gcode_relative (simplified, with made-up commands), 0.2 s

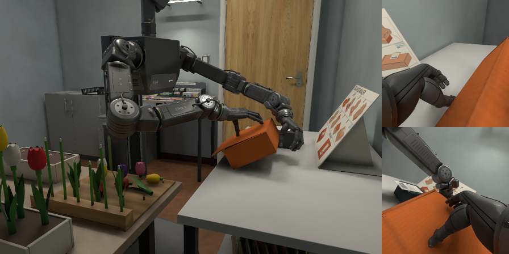R 514 -9 170, 36 45 -82, 73 42 55, 81, tips 13 -8 104, 18 89 104, 3 89 106, -11 90 101, -24 88 86. L 661 -6 116, -12 -49 -86, -94 34 -7, 28, tips 15 -18 105, 17 -58 105, 3 -58 105, -10 -58 102, -24 -61 92. Base. Camera 819 -1019 413, -47 85 -23, 88 48 0

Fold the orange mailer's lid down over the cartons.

T1 G91 G1 X-1.8 Y-0.1 Z-1.2
T1 M100 (thumb) 0.1 -1.1 -0.2
T1 M100 (ring) 0.3 0.0 1.0
T2 G91 G1 X0.6 Y0.1 Z-0.5 A0.0 B0.0 C0.0 S26.3
